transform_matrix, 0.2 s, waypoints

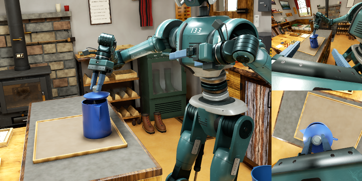R 502 -145 213, 39 13 -91, 32 -95 0, 30. L 349 291 360, 23 -95 -21, -93 -16 -32, 110. Base. Camera 956 1094 525, -45 -86 -25, -88 48 -7
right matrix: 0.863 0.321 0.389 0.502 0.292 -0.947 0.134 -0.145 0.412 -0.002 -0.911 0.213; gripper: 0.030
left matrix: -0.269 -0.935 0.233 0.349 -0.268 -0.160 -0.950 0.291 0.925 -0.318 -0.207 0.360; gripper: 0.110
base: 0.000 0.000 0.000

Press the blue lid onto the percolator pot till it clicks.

right matrix: 0.864 0.322 0.386 0.516 0.292 -0.947 0.137 -0.139 0.410 -0.006 -0.912 0.197; gripper: 0.000
